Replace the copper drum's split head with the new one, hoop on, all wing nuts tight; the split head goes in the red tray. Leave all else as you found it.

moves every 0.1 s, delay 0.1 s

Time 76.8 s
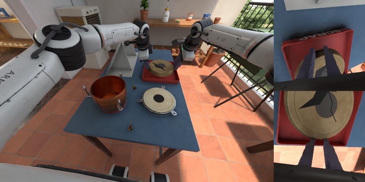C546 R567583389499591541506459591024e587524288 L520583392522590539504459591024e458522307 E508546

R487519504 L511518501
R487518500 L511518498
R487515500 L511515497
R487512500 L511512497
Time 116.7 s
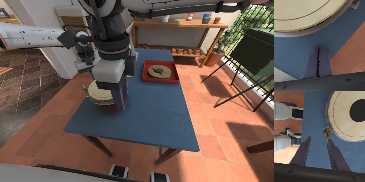C546 R490564297500600501514499599045e563492281 L443595353500600500420500440003e400512294 E508546

R492500485
R487500489
R485500495
R485500499
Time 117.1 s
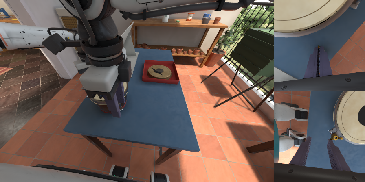C546 R486564292500600500514499599045e560491280 L443595353500600500420500440003e401512294 E508546

R483500501
R481500503
R485500508
R490501513
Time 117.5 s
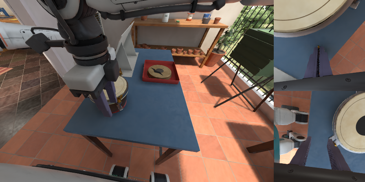C546 R480564293500600500514500599044e555492280 L443595353500600500420500440003e401512294 E508546

R496501517
R501500518
R507500516 L500500500
R512500512
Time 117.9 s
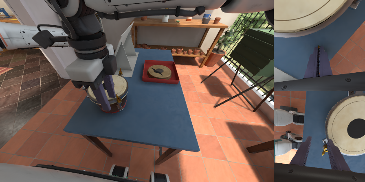C546 R479564299500600500514500599044e552494281 L443595353500600500420500440003e401512294 E508546

R515500505
R516500501
R518501498500500499500
R518501496
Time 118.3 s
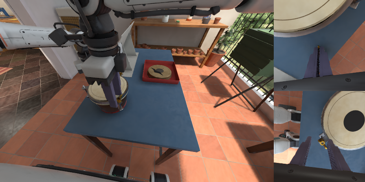C546 R485564301499600500514500599044e557494282 L443595353500600500420500440003e401512294 E508546

R514500492
R510499488
R505500484
R499500482e500493495
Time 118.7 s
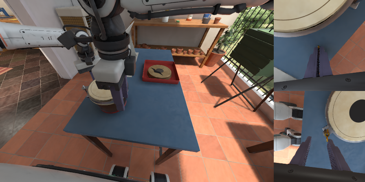C546 R490564297500600500514500599045e563493281 L443595353500600500420500440003e400512294 E508546

R493500484
R488500488
R485500495
R484500500
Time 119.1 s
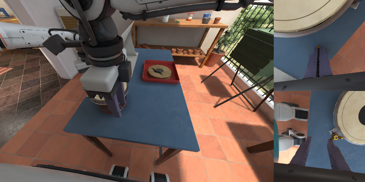C546 R487564292500600500514500599045e561491280 L443595353499600500420500440003e400512294 E508546

R482500502
R481500503
R485500508
R490500511
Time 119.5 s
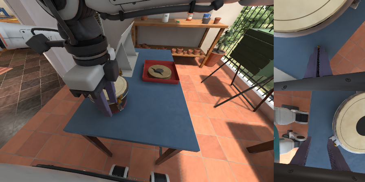C546 R480564293501600500514500599044e554492280 L443595353499600500420500440003e401512294 E508546

R495500509
R498500504
hold
hold
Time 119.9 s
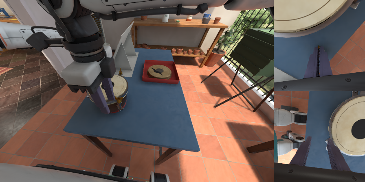C546 R478564295500600500514500599044e551493280 L443595353500600500420500440003e400512294 E508546

R500500508
R502500515
R507500516
R512500512
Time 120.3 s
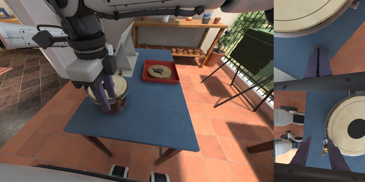C546 R479564299500600500514500599044e551494281 L443595353500600500420500440003e401512294 E508546

R515501505
R516501501
R518501499
R519500496
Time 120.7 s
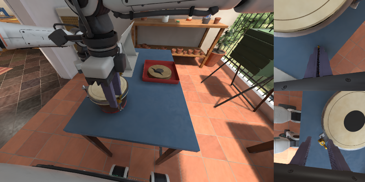C546 R485565301500600500513500599044e557494282 L443595353500600500420500440003e401512294 E508546

R515500492
R510500487
R504500484
R499500483
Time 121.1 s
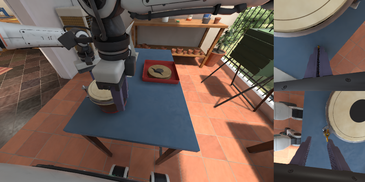C546 R490565297500600500514500599045e563493281 L443595353500600500420500440003e401512294 E508546

R493500484e494493496
R488500488
R485500494
R484500500
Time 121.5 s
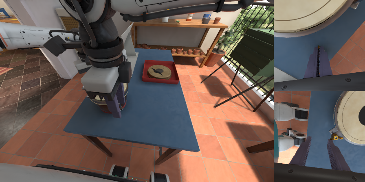C546 R487565292500600500514500599045e561491280 L443595353499600500420500440003e400512294 E508546

R482500501
R481500503
R485500508
R489500512
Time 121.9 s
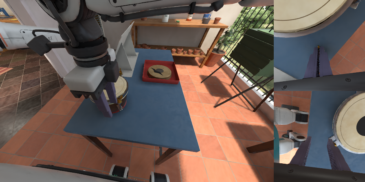C546 R480565293500600500514500599044e554492280 L443595353499600500420500440003e401512294 E508546

R491500511
R492500509
R498500517
R507500525
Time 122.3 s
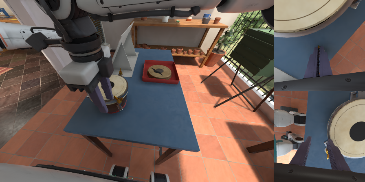C546 R476565297500600500514500599044e550494281 L443595353500600500420500440003e401512294 E508546

R519500518
R527500506
R520500500
hold
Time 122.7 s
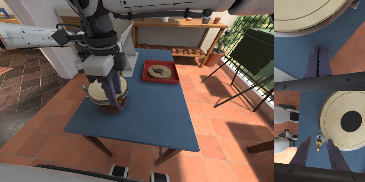C546 R484565303500600500514500599044e555495282 L443595353500600500420500440003e400512294 E508546

hold
hold
R500500500500504500500
R500500500500507500460
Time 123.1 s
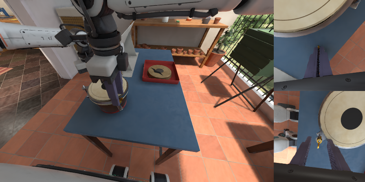C546 R485565303500600500514500599044e557495282 L443595353500600500420500440003e400512294 E508546

R500500500500505500460
R500500500500501500460
R500500500500500500466
hold
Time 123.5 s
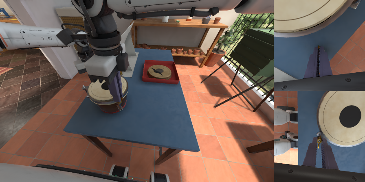C546 R485565303500600500520500598004e557494282 L443595353500600500420500440003e400512294 E508546

hold
hold
hold
R500500500500503500500
R500500500500522500500
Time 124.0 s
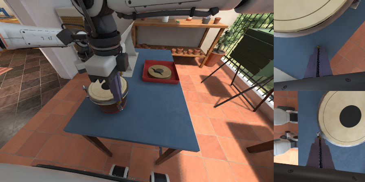C546 R485565303500600500520500598003e557494282 L443595353500600500420500440003e401512294 E508546

R500500500500542500500e496487491
R500500500500552500500
R500500500500553500500
R500500500500553500500
